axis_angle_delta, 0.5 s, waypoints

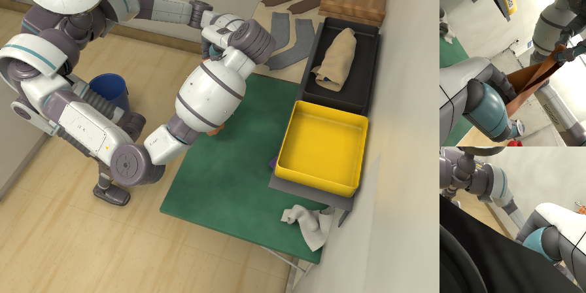R 620 -28 1149, -28 9 -96, -68 69 26, 0, tips 17 48 154, 26 61 154, 5 62 155. L 593 30 1004, -74 -67 0, -67 74 0, 41, tips 22 -27 153, 30 -88 154, 6 -89 155. Base. Camera 931 -805 1918, -19 53 -83, 95 32 -1

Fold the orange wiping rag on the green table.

right rotation: -0.05 -0.09 -0.99 0.4; gripper: 0.0; thumb: 0.7 2.9 -1.1; index: 0.3 -1.7 -0.7; middle: 0.1 -1.0 -0.5
left position: -0.2 -0.5 0.0; gripper: 3.5; thumb: -0.1 -0.5 0.0; index: 0.0 0.4 0.0; middle: 0.0 0.4 0.0
base: 0.0 0.0 0.0
